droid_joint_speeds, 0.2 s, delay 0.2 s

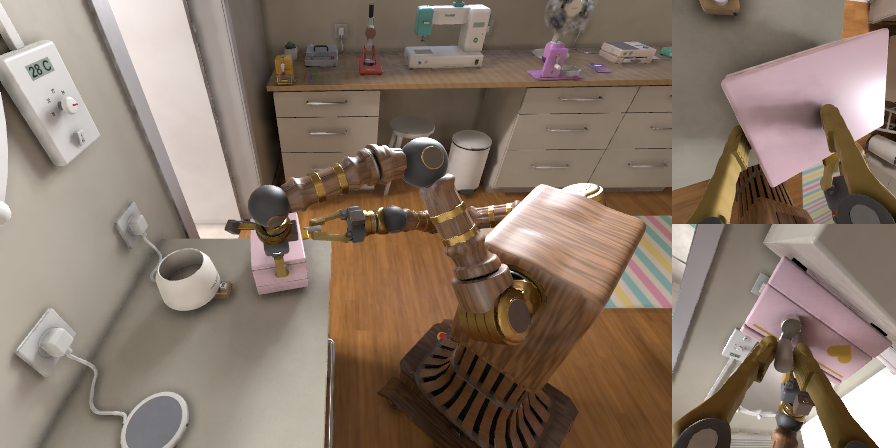R joints 60 -15 119 85 7 34 19, 469 313 76, 52 86 6, -80 50 -33, 16. L joints 138 -10 -70 92 65 -87 -15, 447 441 98, 32 -19 -93, 78 -51 37, 77. Torso joints 93. Camera -42 717 654, 55 -51 -65, -69 -72 -2

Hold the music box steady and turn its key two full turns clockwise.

[0.02, 0.02, -0.02, 0.00, -0.09, 0.10, 1.75, 1.00, 0.00, 0.00, 0.00, 0.00, 0.00, 0.00, 0.00, 0.31, -0.002]
